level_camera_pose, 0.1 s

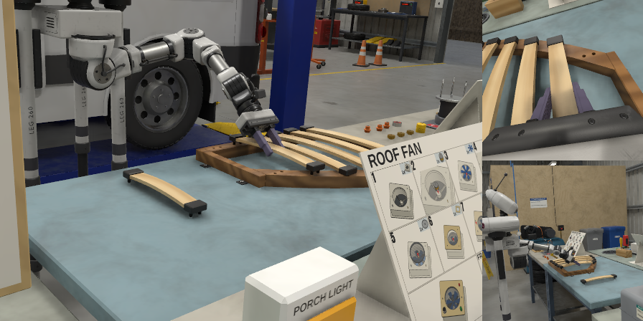R 119 424 1416, 52 62 -59, -75 0 -66, 38. Base. Camera 479, 2 31 95, 100 -6 0
R530606604552562441425500434038 B500500500

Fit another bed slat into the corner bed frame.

R530608604552562441425500434028
